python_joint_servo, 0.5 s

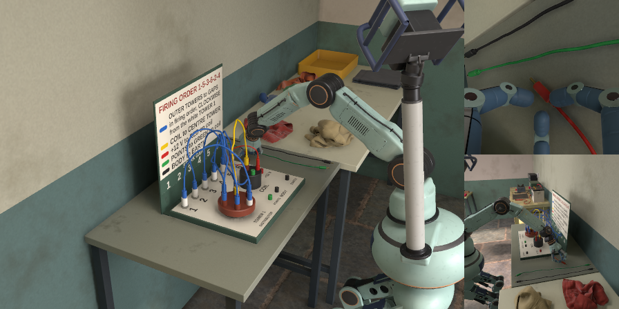R joints 10 44 78 -52 26 -98, 664 -216 23, 41 -45 -79, -53 59 -61, 21, tips 0 -18 133, 16 9 133, -16 9 133. Torso joints 193. Base. Camera -216 1557 1048, 42 -78 -47, -88 -47 0
arm.servo_j([0.172, 0.765, 1.361, -0.915, 0.459, -1.708])
arm.gripper.move(0.021)
arm.move_thumb(0.000, -0.018, 0.133)
arm.move_index(0.016, 0.009, 0.133)
arm.move_middle(-0.016, 0.009, 0.133)
torso.move(0.193)
base.move(0.000, 0.000, 0.000)

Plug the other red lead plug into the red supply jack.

arm.servo_j([0.172, 0.798, 1.355, -0.958, 0.443, -1.659])
arm.gripper.move(0.019)
arm.move_thumb(0.000, -0.015, 0.133)
arm.move_index(0.014, 0.008, 0.133)
arm.move_middle(-0.014, 0.008, 0.133)
